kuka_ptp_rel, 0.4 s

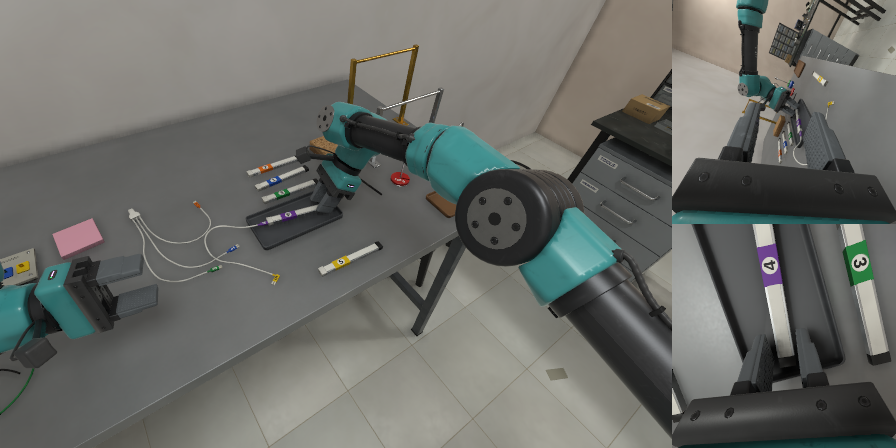R joints -10 78 33 11 70 92, 834 -34 25, -4 50 -87, 100 8 0, 28. L joints 23 49 77 62 95 -28, 629 307 150, 3 -100 2, -23 -3 -97, 49. Camera 287 159 575, 63 -27 -73, -34 -94 5

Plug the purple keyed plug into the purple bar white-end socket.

R: PTP_REL {A1 -0.17, A2 -0.51, A3 0.17, A4 -0.02, A5 0.31, A6 0.23}
R: GRIP(34.2)
